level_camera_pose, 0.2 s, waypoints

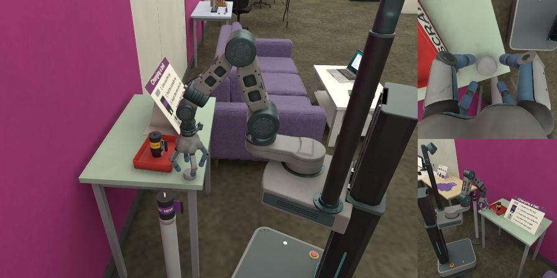R -79 776 944, 0 100 0, 31 0 -95, 73, tips 0 -46 157, 46 0 158, 0 46 158, -46 0 158. Base. Camera 833, 0 56 83, 100 0 0
R480694486500600500531500405073t500500500i500500500m500500500r500500500 B500500500

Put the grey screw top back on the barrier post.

R480700486500600500531500405060t500506499i490500498m500490498r510500498
